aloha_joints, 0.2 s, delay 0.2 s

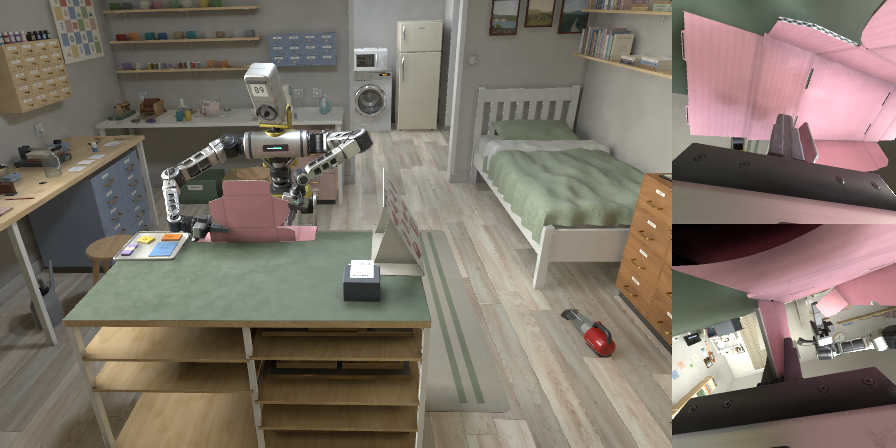R joints 56 55 -76 73 -17 67 -103, 481 -181 883, 4 99 -15, -100 5 6, 2. L joints 108 35 -121 114 -81 48 -108, 392 67 864, 4 -30 -95, -2 -95 30, 0. Torso joints 358. Base. Camera 2218 257 1704, -91 0 -42, 2 100 -3
[1.889, 0.604, -2.119, 1.997, -1.411, 0.832, -1.885, 0.00, 0.985, 0.957, -1.327, 1.279, -0.289, 1.177, -1.795, 0.02, 0.358, 0.000, 0.000, 0.000]

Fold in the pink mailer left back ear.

[1.754, 0.783, -2.020, 1.827, -1.112, 0.870, -2.176, 0.00, 0.985, 0.957, -1.334, 1.275, -0.299, 1.174, -1.792, 0.00, 0.358, 0.000, 0.000, 0.000]
